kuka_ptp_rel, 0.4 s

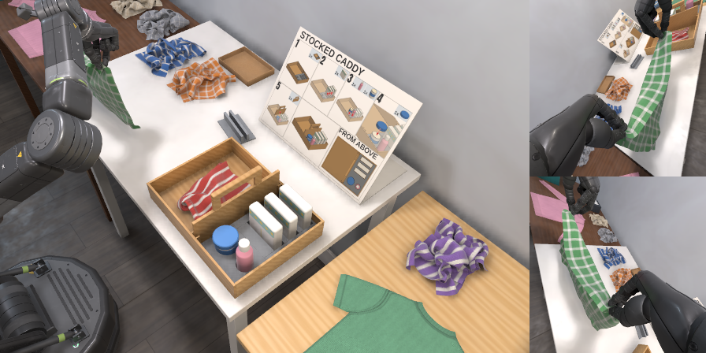R joints 138 30 -91 93 107 -73 29, 493 -35 1124, -1 0 -100, 79 61 0, 0, tips 16 37 125, 24 48 125, 6 48 126, -10 43 56, -22 42 51. L joints 133 57 -85 93 110 -84 4, 493 251 1123, 0 0 -100, -78 62 0, 0, tips 14 -39 125, 24 -47 125, 6 -51 126, -10 -43 56, -22 -42 51. Torso joints 178. Base. Camera 200 -1038 1805, 41 51 -76, 78 -63 1

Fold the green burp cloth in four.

R: PTP_REL {A1 0.13, A2 -0.24, A3 0.44, A4 -0.66, A5 0.32, A6 -0.66, A7 -0.25}
L: PTP_REL {A1 0.41, A2 -0.06, A3 0.16, A4 -0.04, A5 0.11, A6 -0.50, A7 0.34}
L: GRIP(0.5)
SET_torso({t1 1.4})
